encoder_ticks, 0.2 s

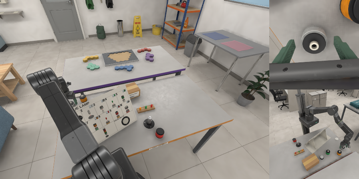R joints -10 81 39 0 60 39, 766 57 39, 0 0 -100, -49 -87 0, 82. Torso joints 528. Base. Head -31 43. Camera -96 -43 835, 62 -38 -68, -52 -85 0
1935,2966,2494,2049,2732,2496,82,528,0,0,2048,1690,2537

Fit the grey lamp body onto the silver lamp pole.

1935,2983,2486,2049,2723,2496,78,528,0,0,2048,1690,2537
